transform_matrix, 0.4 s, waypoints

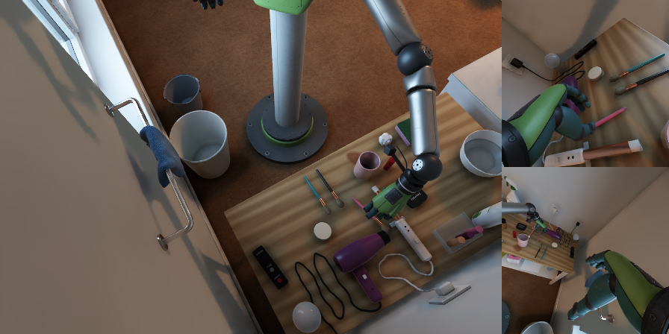R 462 0 641, 0 0 -100, 78 62 0, 96, tips 15 -12 123, 21 106 124, 4 106 125, -13 107 122, -28 104 102. L 615 548 93, -1 0 -100, -89 45 0, 30, tips 15 -24 124, 24 -69 125, 6 -69 125, -10 -40 67, -21 -39 60. Camera 988 387 1112, -31 -24 -92, -41 90 -10
right matrix: -0.623 0.782 0.000 0.462 0.782 0.623 0.001 0.000 0.000 0.000 -1.000 0.641; gripper: 0.096; thumb: 0.015 -0.012 0.123; index: 0.021 0.106 0.124; middle: 0.004 0.106 0.125; ring: -0.013 0.107 0.122; little: -0.028 0.104 0.102
left matrix: -0.449 -0.893 -0.005 0.615 -0.893 0.449 -0.004 0.548 0.006 0.003 -1.000 0.093; gripper: 0.030; thumb: 0.015 -0.024 0.124; index: 0.024 -0.069 0.125; middle: 0.006 -0.069 0.125; ring: -0.010 -0.040 0.067; little: -0.021 -0.039 0.060

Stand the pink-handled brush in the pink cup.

right matrix: -0.624 0.782 0.000 0.462 0.782 0.624 0.001 0.000 0.001 0.000 -1.000 0.641
left matrix: -0.448 -0.894 -0.005 0.615 -0.894 0.448 0.001 0.548 0.002 0.004 -1.000 0.087; gripper: 0.028; thumb: 0.015 -0.026 0.124; index: 0.024 -0.067 0.125; middle: 0.006 -0.067 0.125
